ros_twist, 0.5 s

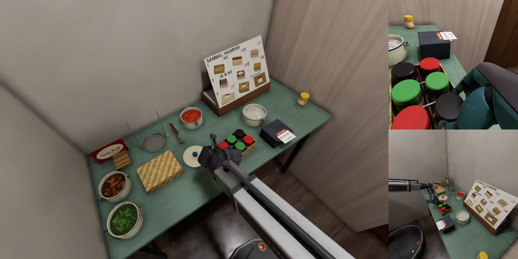R 557 -287 75, 34 -41 -84, -80 -60 -3, 23, tips 14 16 122, 15 76 123, 7 33 70, -8 29 64, -17 31 56. Base. Camera 320 120 847, 49 -40 -77, -72 -68 -11

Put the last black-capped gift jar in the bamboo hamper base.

twist: {linear: {x: 0.000, y: 0.000, z: 0.000}, angular: {x: 0.00, y: 0.00, z: 0.00}}
gripper: {position: 0.034}
thumb: {thumb_x: -0.001, thumb_y: -0.028, thumb_z: 0.002}
index: {index_x: -0.001, index_y: 0.032, index_z: 0.001}
middle: {middle_x: 0.000, middle_y: 0.002, middle_z: 0.014}
ring: {ring_x: -0.001, ring_y: 0.000, ring_z: 0.014}
little: {little_x: -0.003, little_y: 0.000, little_z: 0.009}
cmd_vel: {linear: {x: 0.000, y: 0.000}, angular: {z: 0.000}}
